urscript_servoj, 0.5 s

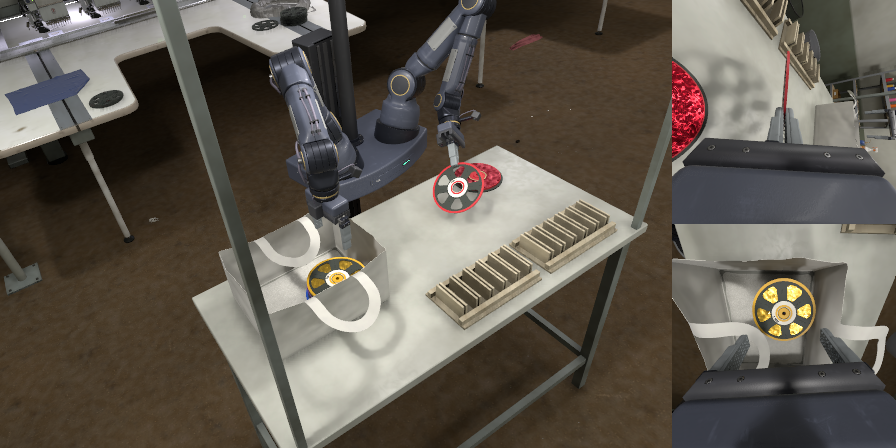R joints 20 20 -13 76 -13 74 -115, 433 -493 207, 0 0 -100, 100 -7 0, 103. L joints 18 32 21 147 -25 -41 31, 387 54 105, 63 -61 -48, -2 -63 78, 2. Torso joints 521. Base. Camera 1232 -1085 1051, -62 47 -63, 67 73 -11
servoj([0.3419, 0.3446, -0.2301, 1.3244, -0.2213, 1.2993, -2.0138]) # right
rq_move(16) # right
servoj([0.3188, 0.5517, 0.3750, 2.5665, -0.4348, -0.7092, 0.5492]) # left
rq_move(250) # left
set_torso([0.521])
set_base([0.000, 0.000, 0.0000])

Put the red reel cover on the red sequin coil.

servoj([0.3408, 0.3444, -0.2302, 1.3232, -0.2224, 1.3004, -2.0126]) # right
servoj([0.9841, 0.5168, 0.4169, 2.4491, -1.6175, -0.6656, 1.3701]) # left
rq_move(255) # left
set_torso([0.520])
set_base([0.000, 0.000, 0.0001])
